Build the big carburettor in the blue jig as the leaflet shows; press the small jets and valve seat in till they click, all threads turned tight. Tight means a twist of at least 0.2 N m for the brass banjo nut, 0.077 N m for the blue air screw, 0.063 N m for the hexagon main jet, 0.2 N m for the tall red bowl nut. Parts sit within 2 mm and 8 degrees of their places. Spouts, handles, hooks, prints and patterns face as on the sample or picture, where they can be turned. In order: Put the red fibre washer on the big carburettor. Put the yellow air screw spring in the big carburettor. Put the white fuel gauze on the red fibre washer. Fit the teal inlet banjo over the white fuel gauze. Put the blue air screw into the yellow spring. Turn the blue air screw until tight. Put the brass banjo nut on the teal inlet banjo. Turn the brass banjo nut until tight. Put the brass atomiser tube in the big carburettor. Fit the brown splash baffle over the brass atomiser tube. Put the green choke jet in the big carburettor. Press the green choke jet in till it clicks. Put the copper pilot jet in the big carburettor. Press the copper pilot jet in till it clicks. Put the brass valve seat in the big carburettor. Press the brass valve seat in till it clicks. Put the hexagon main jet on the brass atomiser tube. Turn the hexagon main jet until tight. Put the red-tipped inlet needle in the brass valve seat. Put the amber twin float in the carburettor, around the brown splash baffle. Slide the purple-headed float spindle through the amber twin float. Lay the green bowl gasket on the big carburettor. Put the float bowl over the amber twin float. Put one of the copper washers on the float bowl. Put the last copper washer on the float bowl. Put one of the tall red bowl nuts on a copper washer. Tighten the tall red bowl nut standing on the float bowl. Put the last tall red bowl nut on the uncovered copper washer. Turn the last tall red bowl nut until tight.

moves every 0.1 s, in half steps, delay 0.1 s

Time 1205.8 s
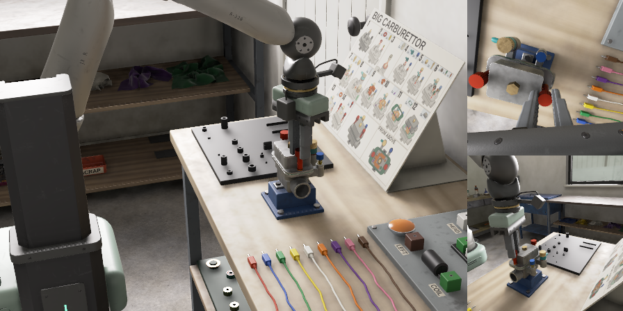C526 R528668586500600500551500414018e446572575

R500498500500610500500
R500498500500610500500
R500498500500612500500
R500498500500612500500
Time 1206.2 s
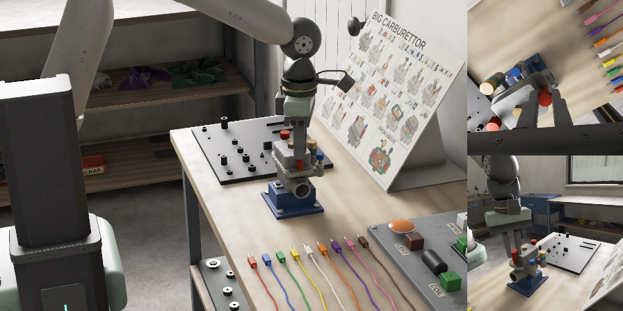C526 R528668586500600500470500404018e446573577

R500498500500610500500
R500498500500608500500
R500498500500610500500
R500498500500610500500e499500507
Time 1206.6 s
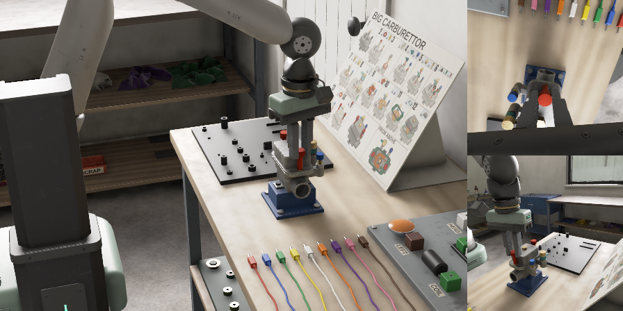C526 R528668586500600500409500458018e445573581

R500498500500610500500
R500498500500610500500
R500498500500610500500
R500498500500610500500
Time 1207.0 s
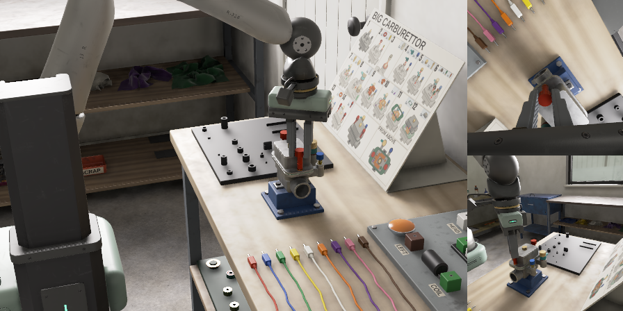C526 R528668586500600500408500540018e445573584

R500498500500602500500
R500498500500564500500
hold
hold
